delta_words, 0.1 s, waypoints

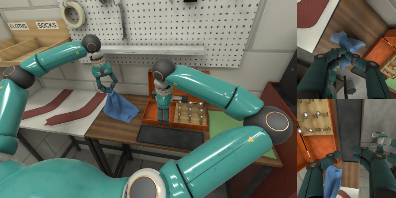R 39 446 463, 4 99 16, -23 17 -96, 30, tips 0 -24 146, 12 23 147, -12 23 147. L -225 411 637, 6 99 9, 95 -9 31, 0, tips 0 6 142, 12 -7 144, -12 -6 145. Base. Camera 596, -4 61 79, 100 7 0

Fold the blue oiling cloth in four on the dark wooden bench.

R left 1 open 1t500500500i500500500m500500500 L right 5 up 16 near 7 ccw 8 tipright 1t500489494i500510496m500508496 B500500500
